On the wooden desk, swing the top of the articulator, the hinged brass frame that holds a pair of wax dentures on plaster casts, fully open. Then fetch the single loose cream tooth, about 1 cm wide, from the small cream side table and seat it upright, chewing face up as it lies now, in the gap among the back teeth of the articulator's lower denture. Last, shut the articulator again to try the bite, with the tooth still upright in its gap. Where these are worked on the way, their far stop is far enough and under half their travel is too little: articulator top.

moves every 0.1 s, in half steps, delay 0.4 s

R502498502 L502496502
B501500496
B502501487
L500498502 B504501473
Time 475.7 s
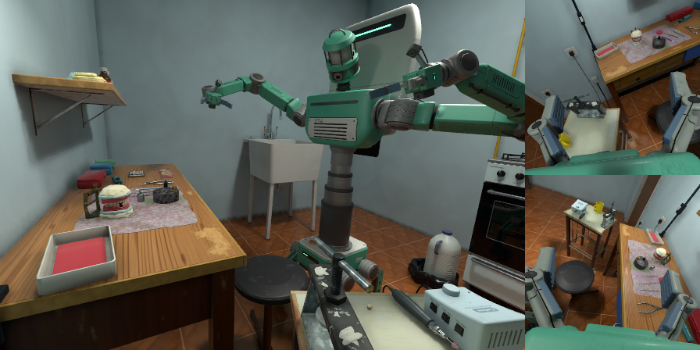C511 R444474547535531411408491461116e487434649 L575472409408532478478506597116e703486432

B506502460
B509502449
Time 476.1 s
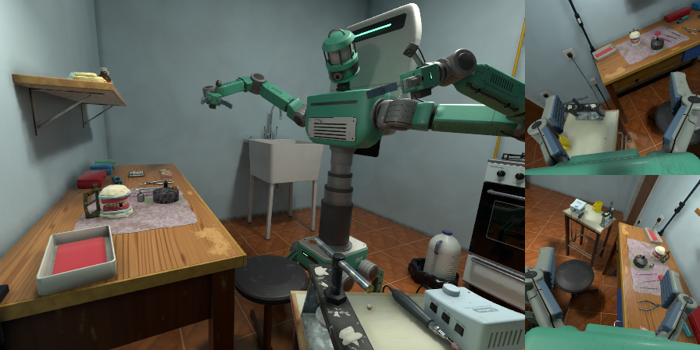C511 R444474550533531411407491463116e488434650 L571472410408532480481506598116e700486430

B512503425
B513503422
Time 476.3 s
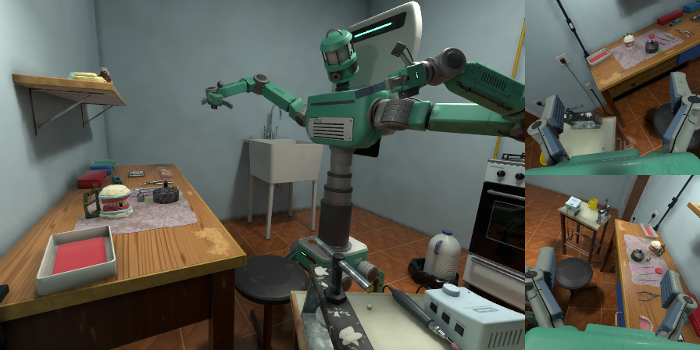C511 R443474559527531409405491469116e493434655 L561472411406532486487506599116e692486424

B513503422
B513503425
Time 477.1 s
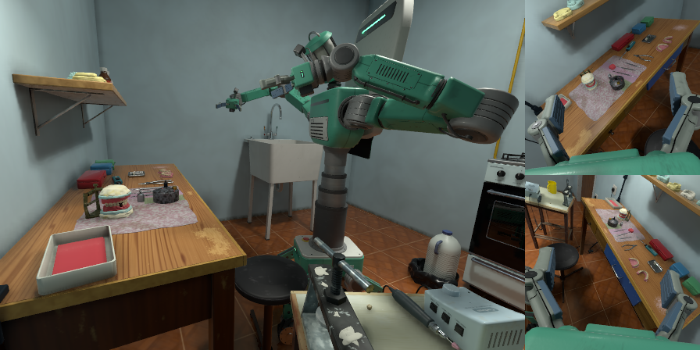C511 R450474617487531406401491511116e534434684 L496472433409532526529506595116e623486391

hold
hold
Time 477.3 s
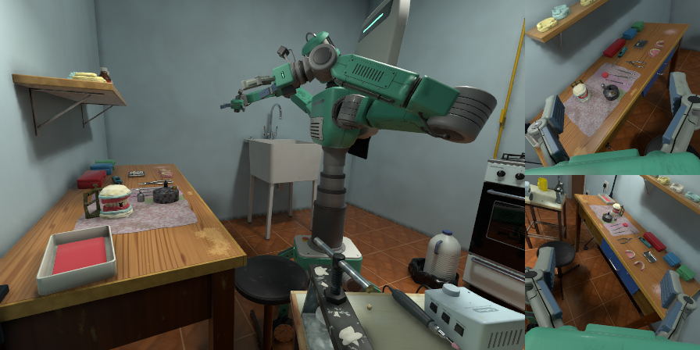C511 R454474627480531407402491518116e544434687 L486472440411532532536506593116e608486388

hold
hold
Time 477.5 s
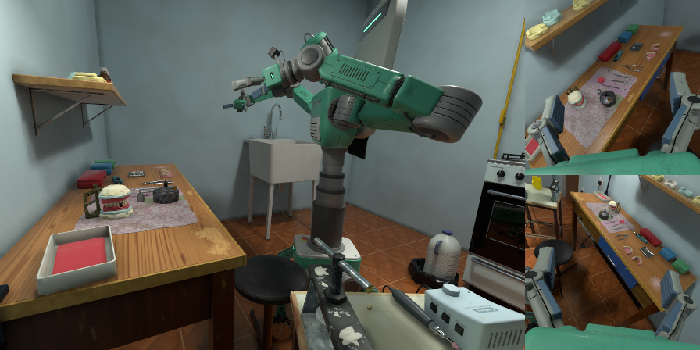C511 R456474632477531408403491522116e549434689 L482472443412532535539506592116e600486387

hold
hold
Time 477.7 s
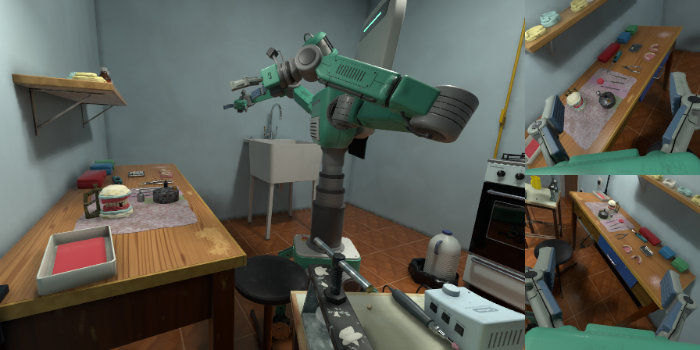C511 R456474632476531408403491522116e550434689 L481472444412532536540506592116e598486387

L491506495500498496500
L477518488497494492496
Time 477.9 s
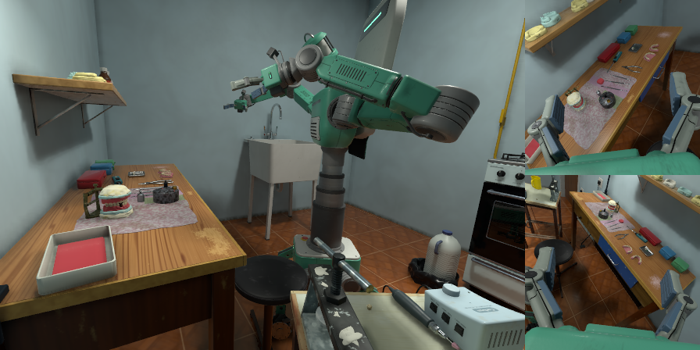C511 R456474632476531408403491522116e550434689 L481472444412532536540506592116e598486387

L456536478495490486500
L439550471494486482492
L430560464496484480500
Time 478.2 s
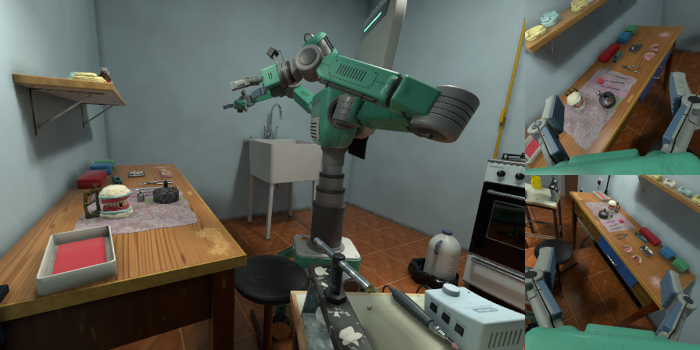C511 R456474632476531408403491522116e550434689 L481472444412532536540506592116e598486387

L426564462496484480490
L424564463496482482500
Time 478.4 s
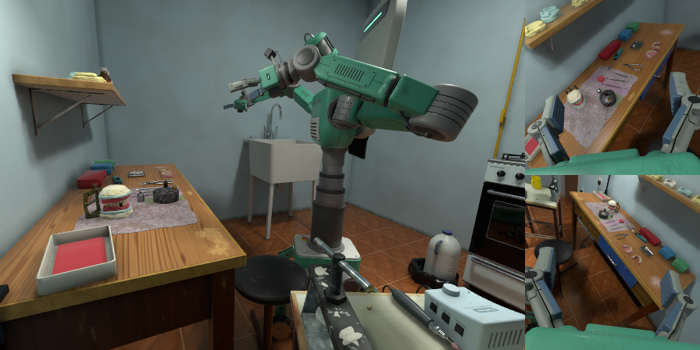C511 R456474632476531408403491522116e550434689 L479474442413535534538506592116e596485387

L424564463497482484500
L424564461499482486500
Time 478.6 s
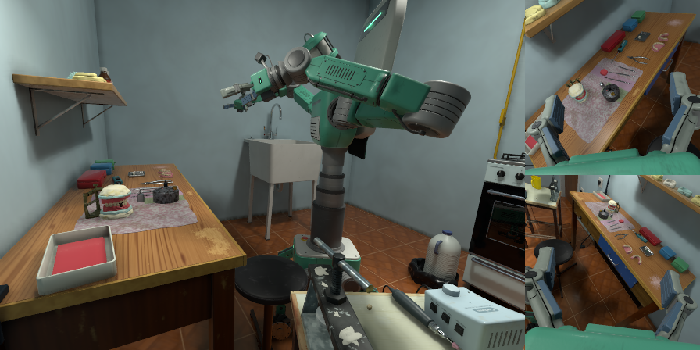C511 R456474632476531408403491522116e550434689 L473479439414541529534506594115e590483386

L424564461499482490497
L424562461499482492500
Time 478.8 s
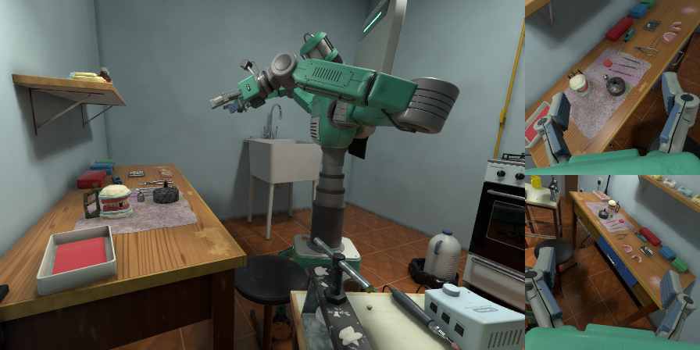C511 R456474632476531408403491522116e550434689 L465486435415548524529504596105e584482385

L424562463499480494500
L424562463502480496500
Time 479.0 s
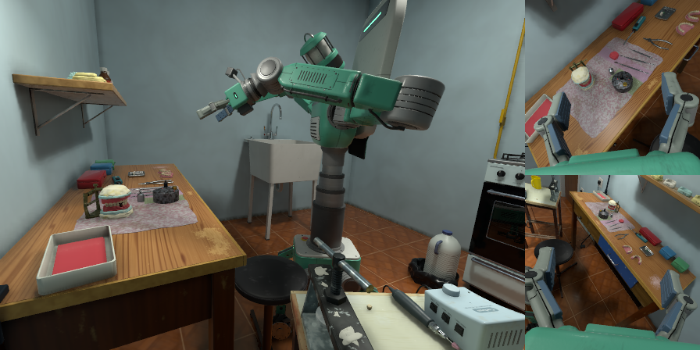C511 R456474632476531408403491522116e550434689 L456493431417553518524504597105e576481385

L424562463502482496500
L424562461502482498500
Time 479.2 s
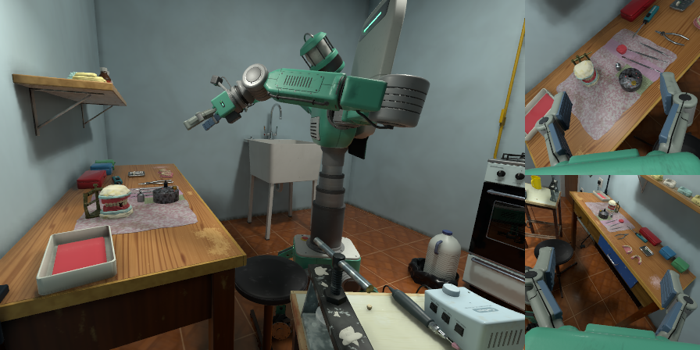C511 R456474632476531408403491522116e550434689 L448501427419557513518503598102e569480385

L424560463502482498500
Re494502499 L426560464500482498500e426520527
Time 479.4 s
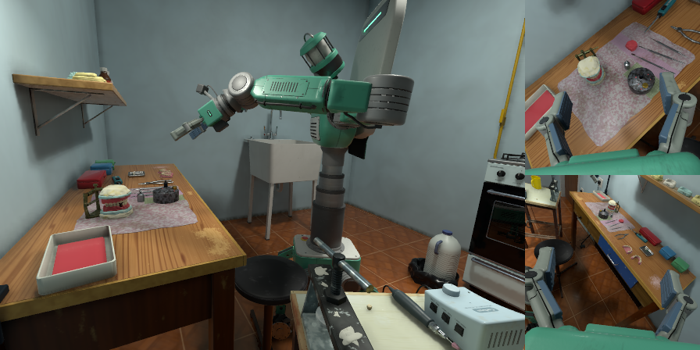C511 R456474632476531408403491522116e550434689 L440508423420559508511502599102e562480386

L433552466500484500500
L449542474500488500500
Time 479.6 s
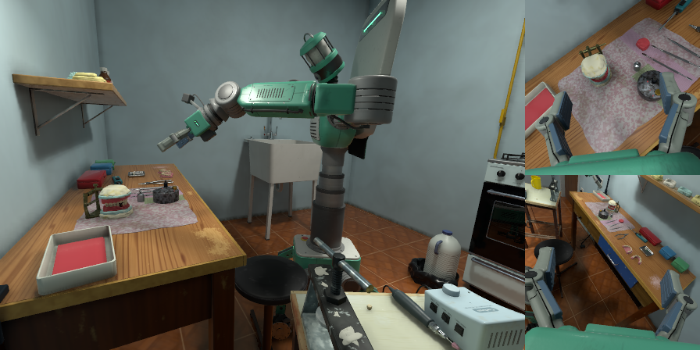C511 R456474632476531408403491522116e550434689 L432515419420560503505501600102e555480388

L466522483500492502500
L485508493500494502500
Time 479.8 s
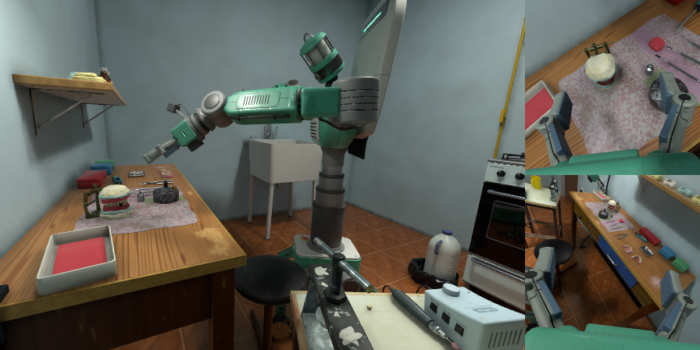C511 R456474632476531408403491522116e550434689 L423522415421561499499500600102e547481390

hold
hold
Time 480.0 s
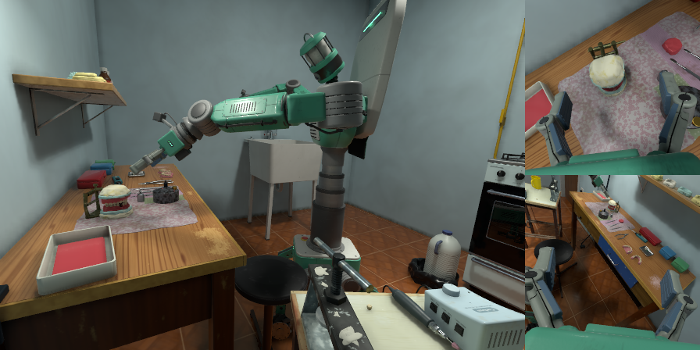C511 R456474632476531408403491522116e551434689 L416528411422562494493500600102e540484393

hold
hold
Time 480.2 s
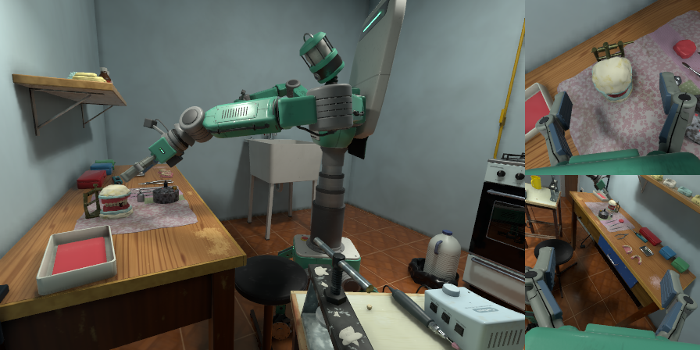C511 R456474632476531408403491522116e551434689 L412531409422562492490500599102e536485394

hold
L502494502
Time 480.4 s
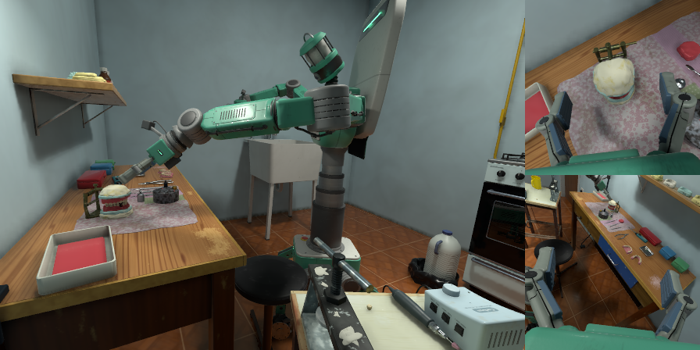C511 R456474632476531408403491522116e551434689 L411532409422562491489500599102e536485395

L504492504
hold
L502492502
hold
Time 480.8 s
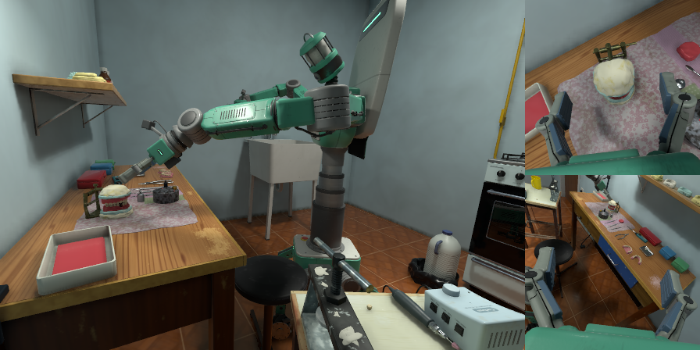C511 R456474632476531408403491522116e551434689 L411532409422561491489500599102e536485395

hold
L494510501500500500497
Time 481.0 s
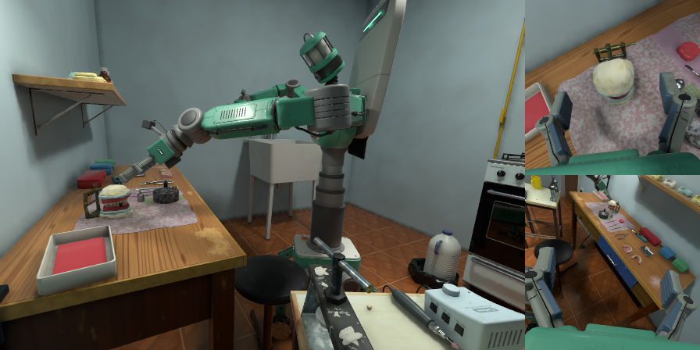C511 R456474632476531408403491522116e551434689 L411531409422561491488500599102e536485395

L486524499500502500493
L474542496
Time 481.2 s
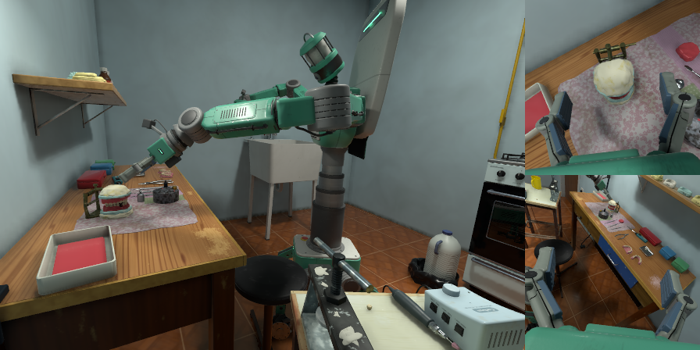C511 R456474632476531408403491522116e551434689 L411531409422561491488500599102e536485395

L463550493500500500494
L459546496
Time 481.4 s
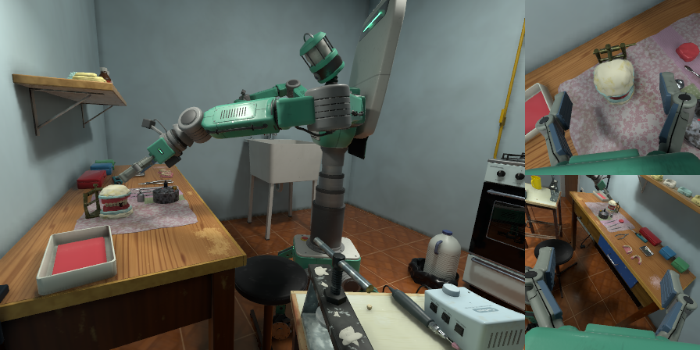C511 R456474632476531408403491522116e551434689 L411531409422561491488500599102e536485395

L462530497
L472516499
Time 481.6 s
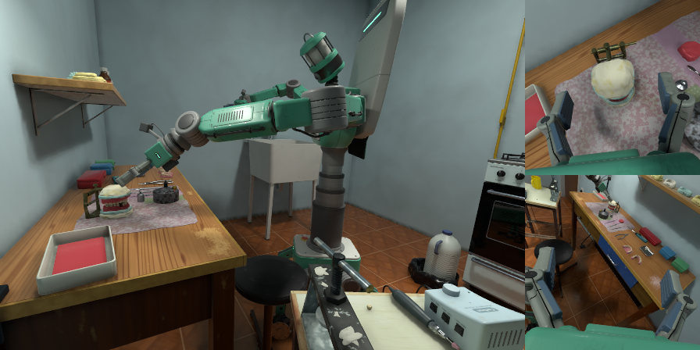C511 R456474632476531408403491522116e551434689 L409535409422562492489500599095e534485396

L482506500
L494500499
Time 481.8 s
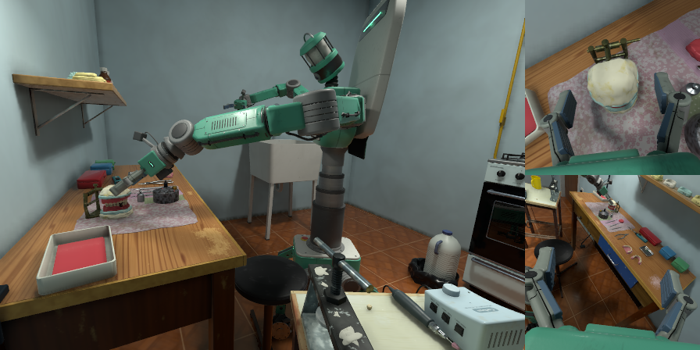C511 R456474632476531408403491522116e551434689 L404541408422562492489500599093e530487398

hold
hold
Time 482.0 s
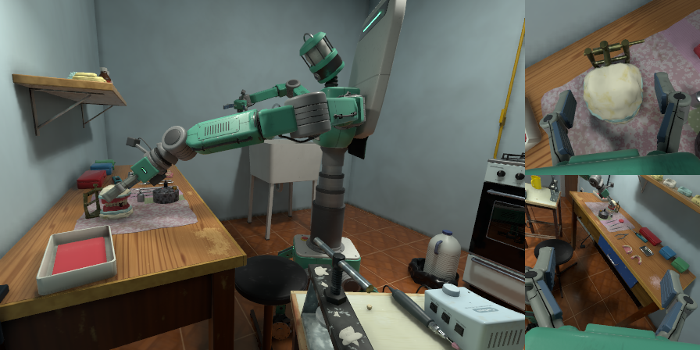C511 R456474632476531408403491522116e551434689 L400544408422562492489500599093e526489401

L502494502500500500477
hold
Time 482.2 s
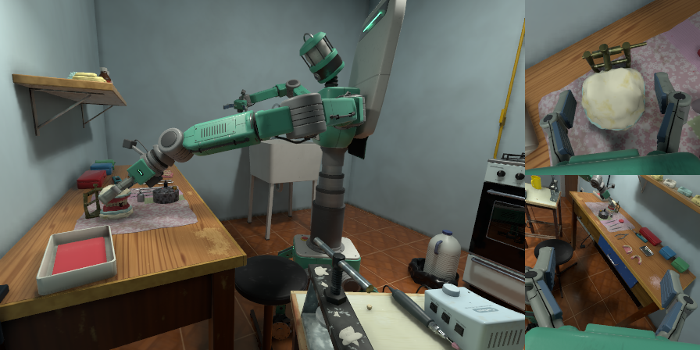C511 R456474632476531408403491522116e551434689 L399545407422562492489500599094e523489403

hold
hold
hold
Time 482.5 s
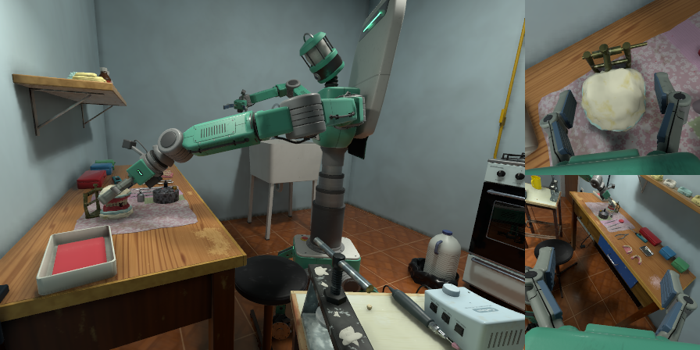C511 R456474632476531408403491522116e551434689 L399545407422562492489500599094e523489403

hold
hold
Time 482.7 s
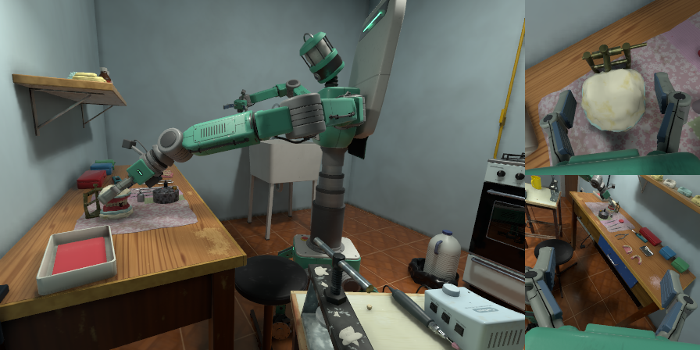C511 R456474632476531408403491522116e551434689 L399545407422562492489500599093e523489403

hold
hold
